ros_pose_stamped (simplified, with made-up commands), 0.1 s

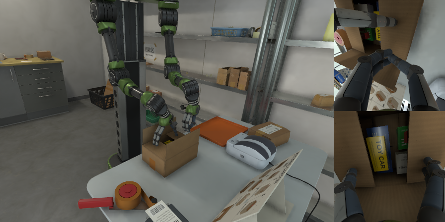R 546 -64 114, 8 0 -100, 17 -99 2, 126, tips 0 -82 142, 12 79 143, -12 80 143. L 590 48 167, 18 -38 -91, -11 91 -41, 0, tips 0 5 144, 12 -2 146, -12 -2 146. Base. Camera 1298 -577 666, -76 52 -39, 55 84 4
right_pose: {position: {x: 0.5461, y: -0.0638, z: 0.1144}, orientation: {x: 0.995, y: 0.086, z: 0.041, w: 0.004}}
right_gripper: {position: 0.1261}
right_thumb: {thumb_x: 0.0000, thumb_y: -0.0825, thumb_z: 0.1416}
right_index: {index_x: 0.0115, index_y: 0.0792, index_z: 0.1434}
right_middle: {middle_x: -0.0115, middle_y: 0.0801, middle_z: 0.1429}
left_pose: {position: {x: 0.5899, y: 0.0477, z: 0.1674}, orientation: {x: -0.072, y: 0.973, z: -0.202, w: 0.079}}
left_gripper: {position: 0.0000}
left_thumb: {thumb_x: 0.0000, thumb_y: 0.0052, thumb_z: 0.1442}
left_index: {index_x: 0.0115, index_y: -0.0021, index_z: 0.1457}
left_middle: {middle_x: -0.0115, middle_y: -0.0021, middle_z: 0.1458}
base: {forward: 0.0000, left: 0.0000, turn_left: 0.000}

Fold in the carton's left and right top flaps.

right_pose: {position: {x: 0.5445, y: -0.0635, z: 0.1065}, orientation: {x: 0.995, y: 0.087, z: 0.052, w: 0.005}}
right_thumb: {thumb_x: 0.0000, thumb_y: -0.0812, thumb_z: 0.1412}
right_index: {index_x: 0.0115, index_y: 0.0775, index_z: 0.1442}
right_middle: {middle_x: -0.0115, middle_y: 0.0776, middle_z: 0.1442}
left_pose: {position: {x: 0.5901, y: 0.0534, z: 0.1760}, orientation: {x: -0.071, y: 0.974, z: -0.202, w: 0.078}}
left_thumb: {thumb_x: 0.0000, thumb_y: -0.0012, thumb_z: 0.1415}
left_index: {index_x: 0.0115, index_y: 0.0025, index_z: 0.1436}
left_middle: {middle_x: -0.0115, middle_y: 0.0031, middle_z: 0.1437}
base: {forward: 0.0000, left: 0.0001, turn_left: 0.001}
